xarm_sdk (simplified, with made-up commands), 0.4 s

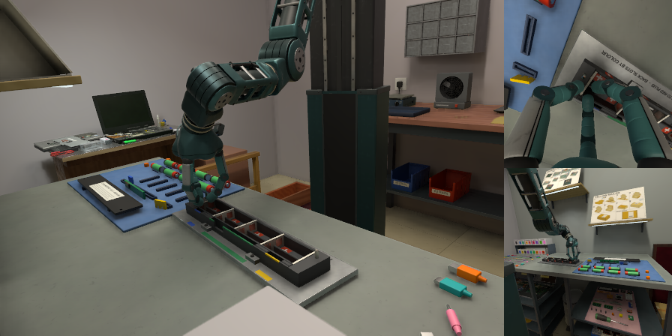R 492 -30 899, -4 -8 -100, 23 97 -9, 14, tips 0 -15 153, 13 7 152, -13 7 152. Base. Camera 943 507 1161, -72 -63 -29, -64 77 -8
arm.set_servo_cartesian([492.0, -30.0, 899.1, -175.1, -1.0, 166.4])
arm.set_gripper_position(78)
arm.move_thumb(0.0, -15.5, 152.9)
arm.move_index(12.9, 7.5, 152.2)
arm.move_middle(-12.9, 7.4, 152.5)
base.move(0.0, 0.0, 0.0)

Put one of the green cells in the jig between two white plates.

arm.set_servo_cartesian([483.9, -36.1, 914.4, -175.3, -1.4, 168.2])
arm.set_gripper_position(292)
arm.move_thumb(0.0, -34.4, 152.3)
arm.move_index(29.8, 17.5, 152.1)
arm.move_middle(-29.2, 16.8, 152.4)
